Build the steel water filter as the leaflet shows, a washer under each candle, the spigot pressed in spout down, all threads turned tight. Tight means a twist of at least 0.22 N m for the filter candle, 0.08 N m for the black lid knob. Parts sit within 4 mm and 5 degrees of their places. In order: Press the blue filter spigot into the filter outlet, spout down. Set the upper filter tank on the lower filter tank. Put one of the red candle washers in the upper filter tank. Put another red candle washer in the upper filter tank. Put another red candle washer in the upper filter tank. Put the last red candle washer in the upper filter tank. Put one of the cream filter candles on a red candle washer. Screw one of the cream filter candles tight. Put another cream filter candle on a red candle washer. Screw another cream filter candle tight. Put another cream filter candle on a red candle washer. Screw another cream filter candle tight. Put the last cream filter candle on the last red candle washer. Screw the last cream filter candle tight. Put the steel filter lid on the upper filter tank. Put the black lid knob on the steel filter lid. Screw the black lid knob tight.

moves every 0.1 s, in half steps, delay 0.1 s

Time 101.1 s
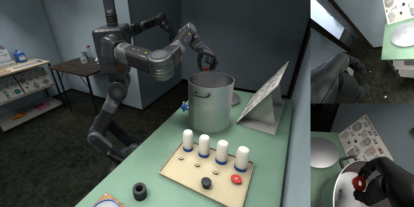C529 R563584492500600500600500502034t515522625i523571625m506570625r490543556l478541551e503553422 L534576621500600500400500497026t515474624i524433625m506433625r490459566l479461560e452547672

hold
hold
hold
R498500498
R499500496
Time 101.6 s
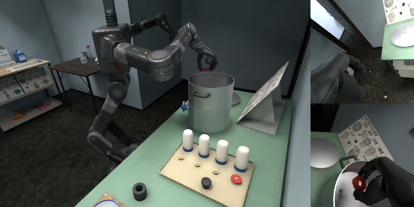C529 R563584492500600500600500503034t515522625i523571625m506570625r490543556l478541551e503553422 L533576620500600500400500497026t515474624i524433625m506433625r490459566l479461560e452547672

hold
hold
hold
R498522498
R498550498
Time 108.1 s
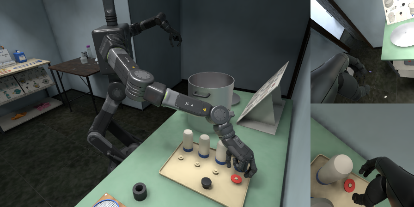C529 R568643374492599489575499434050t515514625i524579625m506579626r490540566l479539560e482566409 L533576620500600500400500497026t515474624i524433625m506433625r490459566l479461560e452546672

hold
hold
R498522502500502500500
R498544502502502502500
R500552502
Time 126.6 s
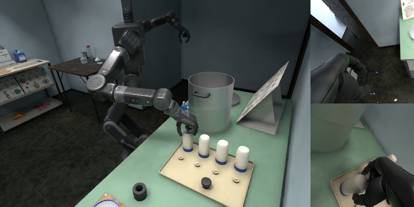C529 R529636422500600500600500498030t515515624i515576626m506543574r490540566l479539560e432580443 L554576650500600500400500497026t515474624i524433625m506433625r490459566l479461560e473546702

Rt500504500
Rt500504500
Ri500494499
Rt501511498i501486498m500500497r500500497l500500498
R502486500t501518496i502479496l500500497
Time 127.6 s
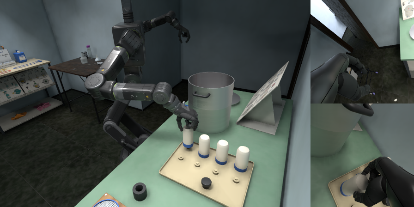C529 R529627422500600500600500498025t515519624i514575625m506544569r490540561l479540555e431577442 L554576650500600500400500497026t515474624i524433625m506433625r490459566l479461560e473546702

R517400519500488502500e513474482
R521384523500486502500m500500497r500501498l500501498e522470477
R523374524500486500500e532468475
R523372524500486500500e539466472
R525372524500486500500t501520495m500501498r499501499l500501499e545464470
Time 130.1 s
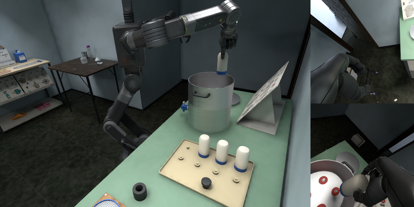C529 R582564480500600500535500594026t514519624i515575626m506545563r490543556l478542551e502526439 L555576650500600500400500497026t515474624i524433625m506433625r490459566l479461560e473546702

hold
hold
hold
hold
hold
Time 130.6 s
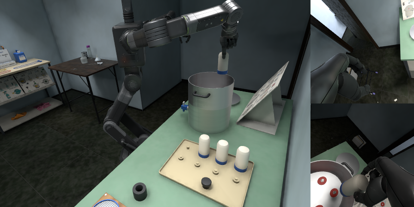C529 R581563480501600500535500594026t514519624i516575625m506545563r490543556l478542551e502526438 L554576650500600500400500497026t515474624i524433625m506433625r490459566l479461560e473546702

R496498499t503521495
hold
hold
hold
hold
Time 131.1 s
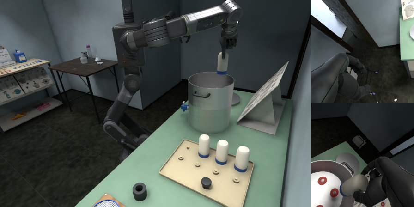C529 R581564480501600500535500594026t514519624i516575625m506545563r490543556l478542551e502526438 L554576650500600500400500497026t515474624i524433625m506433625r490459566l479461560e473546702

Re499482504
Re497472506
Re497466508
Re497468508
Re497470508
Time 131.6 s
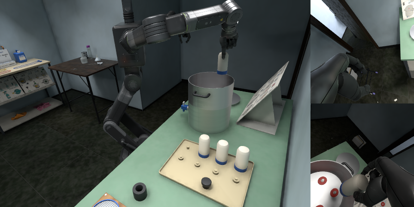C529 R581564480501600500535500594026t514519624i516575625m506545563r490543556l478542551e501521439 L554576650500600500400500497026t515474624i524433625m506433625r490459566l479461560e473546702

Re498468510
hold
hold
hold
R500520502500478502500
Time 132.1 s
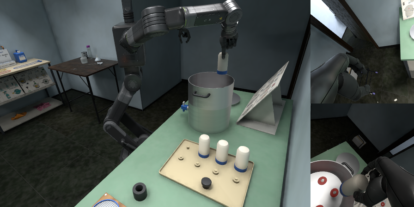C529 R581564480501600500535500594026t514519624i516575625m506545563r490543556l478542551e500517441 L554576650500600500400500497026t515474624i524433625m506433625r490459566l479461560e473546702

R500544502500456502500t503521495i501480495e543536511
R500564502500438502500e560552517
R500570500500432500500e561556522
R500570500500428500500e566540534
R498564502500426500500e562528542
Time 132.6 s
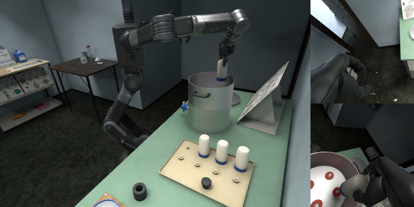C529 R581577480500600500492500600026t516519624i514575625m506545563r490543556l478542551e513527445 L554576650500600500400500497026t515474624i524433625m506433625r490459566l479461560e473546702

R498558502500426500500
R498552502500428500500
R498546502500432500500
R496542499500438500500
R498536500500458500500e526514530
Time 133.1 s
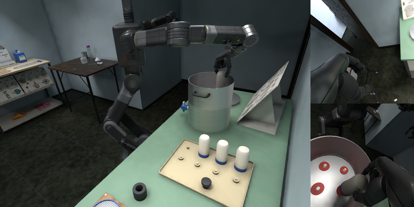C529 R581591480500600500436500577026t516519624i514575625m506545563r490543556l478542551e526534456 L554576650500600500400500497026t515474624i524433625m506433625r490459566l479461560e473546702

R498530500498478500500t500521496e517508519
R496526499e507506507
R496522499
R498514498
hold
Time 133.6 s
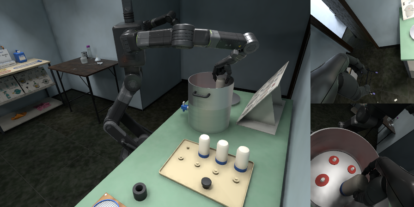C529 R581599480500600499425500566026t515519625i514575625m506545563r490543556l478542551e529536459 L554576650500600500400500497026t515474624i524433625m506433625r490459566l479461560e473546702

R498498500
hold
L498498500
R498498500500524500500t501519496i503482496
R498498500500568500500t500517496i503483497
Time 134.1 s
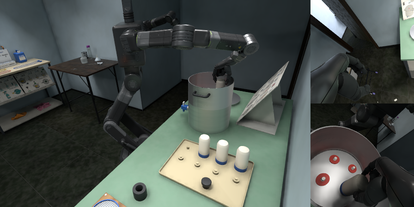C529 R581599480500600499426500567026t515519625i514575625m506545563r490543556l478542551e528536458 L554576650500600500400500497026t515474624i524433625m506433625r490459566l479461560e473546702

R498498500500604498500t500516497i502484497
R498498498500620498500i502485497
R500498498502622498500t501515497i501486497
R500498498502620498500t502515497
R500498498500614498500i501486498e409492446
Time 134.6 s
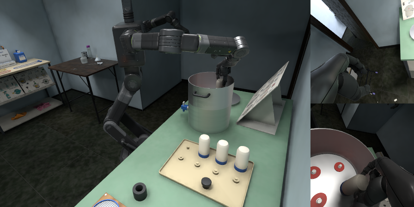C529 R581599480499600499507501600026t513519624i516575625m506545563r490543556l478542551e507536440 L554576650500600500400500497026t515474624i524433625m506433625r490459566l479461560e473546702

R500498498500602498500t502514498
R500498498500592498500
R500498498500584500500e456482483
R500498500500578500500
R500498500500574500500e477502490
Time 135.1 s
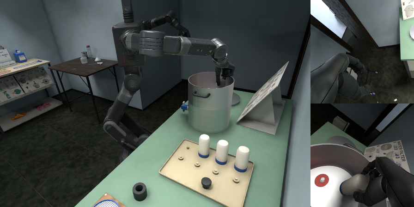C529 R581599480499600499578501562026t515519625i516576626m506545563r490543556l478542551e494533433 L554576650500600500400500497026t515474624i524433625m506433625r490459566l479461560e473546702

R500500500500574500500e487520492
R500500498500578500500e499526496
R500498498500580500500
R500498498500588500500e529508510
R500498498498598500500
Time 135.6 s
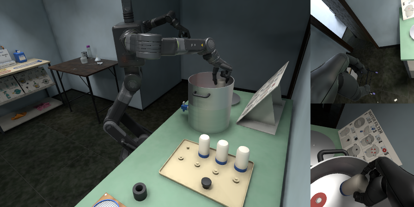C529 R581599480499600500600501501026t514519625i516575626m506545563r490543556l478542551e495537433 L554576650500600500400500497026t515474624i524433625m506433625r490459566l479461560e473546702

R500498498498608500500
R500498498500616498500
R500498498500620500500e592486559
R500498498500622500500t502514497i500488497
R498498498498622502500e588494572
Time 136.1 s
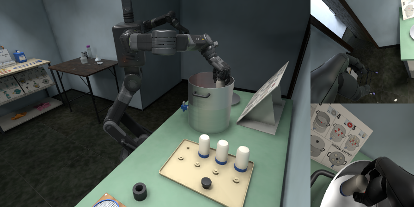C529 R581599479500600501558501419027t514518625i516575626m506545563r490543556l478542551e514535445 L554576650500600500400500497026t515474624i524433625m506433625r490459566l479461560e473546702

R498500500500620502500e576498570
R498498500500622502500e568484573
R496498499500622502500e556470571
R496498499500612502500e543468563
R498496500500582500500e530480545
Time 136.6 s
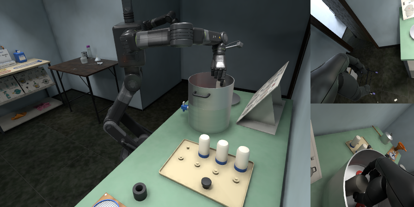C529 R581599480500600500459500409027t515518624i515574625m506545563r490543556l478542551e530531462 L554576650500600500400500497026t515474624i524433625m506433625r490459566l479461560e473546702

R498496500500556500500e518490529
R498496498500542500500
R496498499500538500500e512502516
R496498501500536500500e512470530
R496498499500534500500t501512498i501490499e513440549
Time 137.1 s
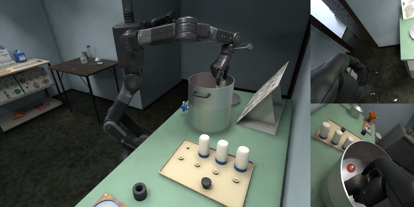C529 R581600480500600500423500437027t515518624i515575625m506545563r490543556l478542551e533528468 L554576650500600500400500497026t515474624i524433625m506433625r490459566l479461560e473546702

R498498498500526500500t500505500i501496500e509450544
Rt499500500i500501500
Rt500499500
R498498498t500498500i499502500
Rt500498500i500502500
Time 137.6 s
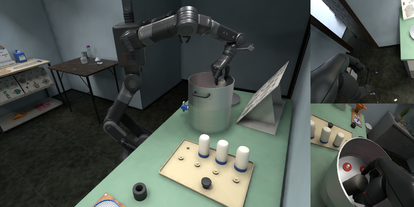C529 R581599480500600499414500449030t515516624i515576625m506545563r490543556l478542551e535522473 L554576650500600500400500497026t515474624i524433625m506433625r490459566l479461560e473546702

Rt500496500i500504500m500500501
Rt500495500i500505500m500499505r500500503l500499501
Ri500504500m500500506r500499504l501498505
Rt500498500m500500506r500498507l501497505
R496498497500496498500m500500506l501498505
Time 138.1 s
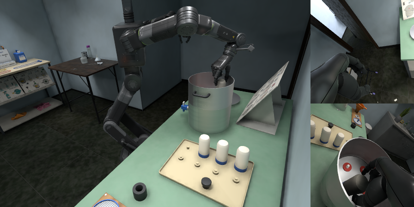C529 R581599480500600499414500448037t515511624i515582625m506544568r490542560l478540554e535522473 L554576650500600500400500497026t515474624i524433625m506433625r490459566l479461560e473546702

R496498497502464498500m500499505r500500503l500499504
R498498498502420500500r500500502l500500503e480486473
R498498500500390500500e472494455
R498498500500382500500t500501500e463502440
R498498500500382500500r500499501e455518426
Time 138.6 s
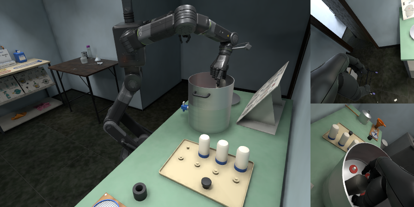C529 R581600480500600500455500411038t515510624i515582625m506543574r490541565l478539559e529520465 L554576650500600500400500497026t515474624i524433625m506433625r490459566l479461560e473546702

R498498500500382498500e445522421
R498500500500380498500e434536413
R498498498500382498500e424542414
R498498498500382498500
R498498498500382498500
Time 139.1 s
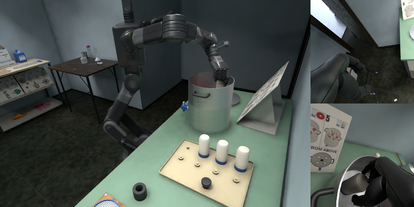C529 R581599480500600501553501416037t515511624i515582625m506543574r490540566l478539559e513528445 L554576650500600500400500497026t515474624i524433625m506433625r490459566l479461560e473546702

R498500498500382500500
R500500498500384500500
R500498498502394498500
R501498496502410498500
R501500496502418500500
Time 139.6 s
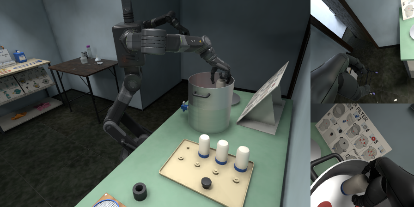C529 R580599480499600500600501497037t515511624i515582625m506543574r490540566l478539559e494535433 L554576650500600500400500497026t515474624i524433625m506433625r490459566l479461560e473546702

R502500498502422500500
R502500498502424500500
R502498498500426500500
R502498498500424498500e519526505 Le498500500
R502498500500418498500
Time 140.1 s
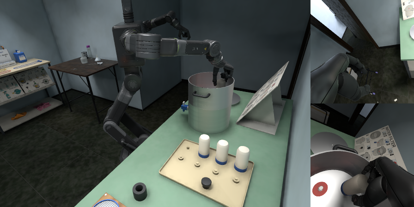C529 R580599480499600499581501559037t515511624i515582625m506543574r490540566l478539559e494538433 L554576650500600500400500497026t515474624i524433625m506433625r490459566l479461560e473546702

R500500500502412500500
R502498502502400500500
R502500502500390500500
R502500502500382500500
R500498502500380500500e599504570
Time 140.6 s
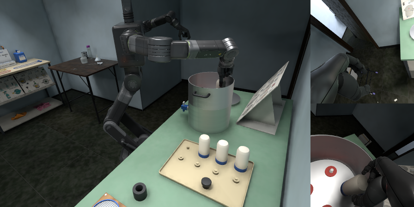C529 R581599480500600499510501599037t515511624i515582625m506543574r490540566l478539559e510542441 L554576650500600500400500497026t515474624i524433625m506433625r490459566l479461560e473546702

R498498502500380500500
R498498502498382500500t500501500i500498500
R498500502498410502500t500504500i500495500
R498498500498450502500i500495500
R496496497498480500500t500504500i500495500
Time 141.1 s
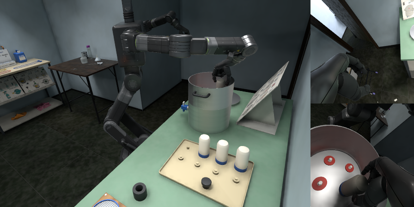C529 R581600480500600501429499570033t515513624i515579625m506543574r490540566l478539559e527543456 L555576650500600500400500497026t515474624i524433625m506433625r490459566l479461560e473546702

R496498497498494500500t500504500i500495500
Rt500499500i500495500
Ri500496500
Rt501504500i501497500
R500498498500518500500t501510499i501492499m500500498r500500498l500500499e491490491
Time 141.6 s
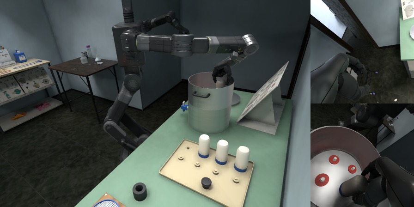C529 R581599480500600500425500566030t515513625i515574625m506543574r490540566l478539559e528543457 L554576650500600500400500497026t515474624i524433625m506433625r490459566l479461560e473546702

R500498498500560500500t501515498i502488498m500500497r500500497l501500497
R498498498500598500500t501513498m500500497r500500497
R499498496500618498500t501514498i501486497m500500497r500500497l501501497
R499498496500622498500m500500497r500500497e403496420
R496498497500622500500t502513498m500500497r500500497l500501498
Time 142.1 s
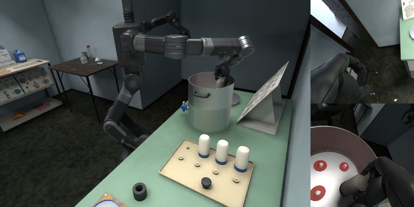C529 R581600480500600499482501598027t514517624i515574625m506543570r490540562l479540555e513542443 L555576650500600500400500497026t515474624i524433625m506433625r490459566l479461560e473546702

R498498498500618500500m500500497r500500497l500500498
R498498498502606498500e420490457 Le502500500
R496498497500596498500m500500497r500501498l500501498
R496498499500588498500
R496498499500584498500
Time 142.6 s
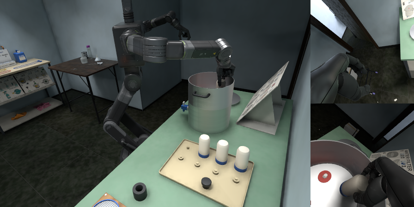C529 R581600480499600499568501573027t514517624i515574625m506543565r490541558l479541552e495540433 L554576650500600500400500497026t515474624i524433625m506433625r490459566l479461560e473546702

R496498499500580498500t503512498m500501498r499501499l500501499
R496498499500580500500
R498498502500580500500
R498498502498582500500m500501500r500501499
R498498502498586500500
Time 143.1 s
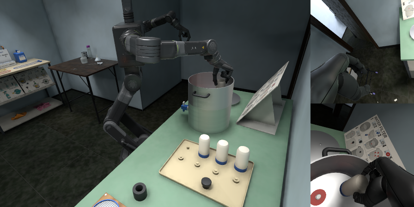C529 R581600479499600501599501513027t514517624i515574625m506544563r490542557l478542551e493539432 L554576650500600500400500497026t515474624i524433625m506433625r490459566l479461560e473546702

R498498502498598500500
R498498502498608500500e573486536
R498498502498616500500
R498498502498620500500e596482561
R500498502498622502500
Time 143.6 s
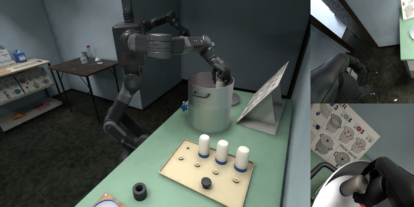C529 R581600479500600501573501431028t515517624i515574625m506545563r490542556l478542551e510537441 L554576650500600500400500497026t515474624i524433625m506433625r490459566l479461560e473546702

R499498504498622502500
R497498504500622502500e578494573
R497498504500624502500e567470575
R497498504498622502500e557456576
R499496504498610502500e546464568
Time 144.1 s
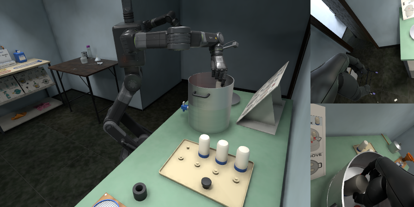C529 R580600479500600501477501403028t515517624i515574625m506545563r490542556l478542551e528532459 L554576650500600500400500497026t515474624i524433625m506433625r490459566l479461560e473546702

R500496502500582500500e530480545
R500496502500558500500
R500498502500544500500
R499498504500540500500e512482526
R500498502500540500500e515444549
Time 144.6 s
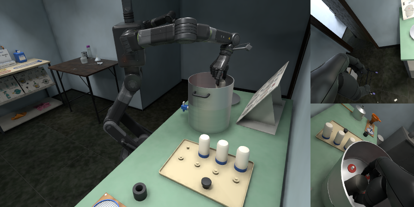C529 R580600480500600500426500433028t515517624i515574625m506545563r490542556l478542551e533530466 L554576650500600500400500497026t515474624i524433625m506433625r490459566l479461560e473546702

R500496500500534500500t501507499i501492499e514436555
R500496500500520498500t500501500i500499500
Rt500499500i500501500
R500498498t500498500i500501500
Rt500497500i500501500
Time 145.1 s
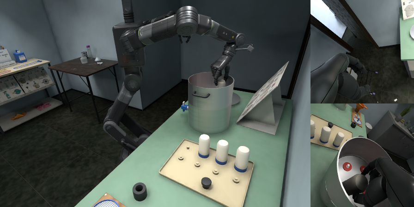C529 R580600480501600500414500449030t515516624i515577625m506545563r490542556l478542551e535521473 L554576650500600500400500497026t515474624i524433625m506433625r490459566l479461560e473546702

Rt500497500i500501500
Rt500495500i500506500m500499504r500498502l500499501
Ri500506500m500498507r500498506l501498505
Rt499498500i500504500m500498507l500499503
Rm500500506l501498504
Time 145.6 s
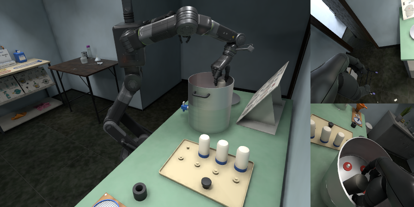C529 R581600480501600500414500448037t515511624i515583625m506543568r490540560l478540554e535522473 L554576650500600500400500497026t515474624i524433625m506433625r490459566l479461560e473546702

R496498497500480500500m500500504r500500502l501498503
R496498497500436500500r500500502e487488482
R498498498500400500500m500500502r500500502l500500502e476490462
R498498500500384500500r500500502e466500444
R498498498500380500500r500500502e458512431
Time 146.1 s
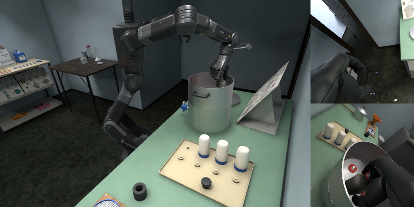C529 R581600480500600500448500415038t514511624i515583625m506543574r490540564l479538558e530520466 L555576650500600500400500497026t515474624i524433625m506433625r490459566l479461560e473546702

R498498498500380500500l500500501e449520423
R498498498500382500500e438530416
R500498498500382498500e427538412
R500498498500382498500
R500500498500380498500e407542419
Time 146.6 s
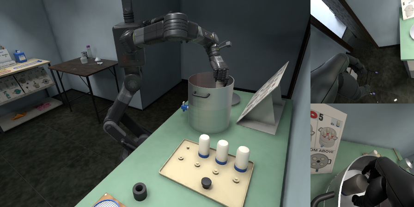C529 R581600480500600500546501411038t514511624i515583625m506543574r490540566l478539559e514527446 L554576650500600500400500497026t515474624i524433625m506433625r490459566l479461560e473546702

R498500498500384500500
R499500496500388500500
R500498498502392498500
R500498498502406498500
R500498498502416500500e462506484
